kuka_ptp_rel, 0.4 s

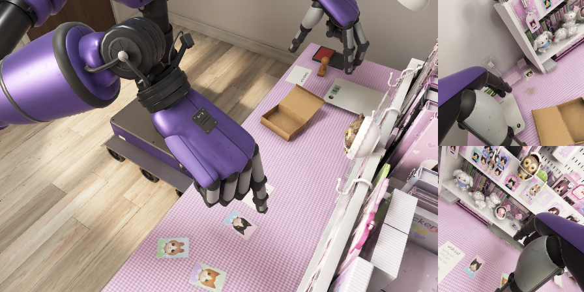R joints 41 70 -21 117 62 -81 32, 713 -577 244, -1 0 -100, 100 0 -1, 122, tips 26 -19 216, 27 183 217, 11 76 130, -17 70 116, -37 68 105. L joints 84 23 -76 115 47 -100 82, 710 41 222, 0 0 -100, -100 0 0, 168, tips 26 19 216, 41 -182 218, 11 -183 219, -17 -70 116, -37 -68 105. Torso joints 411. Camera 912 -894 816, -35 54 -76, 84 55 0

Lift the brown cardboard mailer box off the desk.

R: PTP_REL {A1 -3.29, A2 1.87, A3 1.20, A4 1.22, A5 -1.18, A6 1.94, A7 4.41}
R: GRIP(101.1)
R: SET_thumb({thumb_x 0.3, thumb_y 12.9, thumb_z 1.1})
R: SET_index({index_x -0.5, index_y -19.4, index_z 1.9})
L: PTP_REL {A1 -0.82, A2 -0.25, A3 -1.22, A4 2.14, A5 -2.97, A6 0.20, A7 1.43}
L: GRIP(150.6)
L: SET_thumb({thumb_x 0.0, thumb_y -12.4, thumb_z 1.6})
L: SET_index({index_x 0.6, index_y 15.9, index_z 0.9})
L: SET_middle({middle_x 0.3, middle_y 12.5, middle_z 0.0})
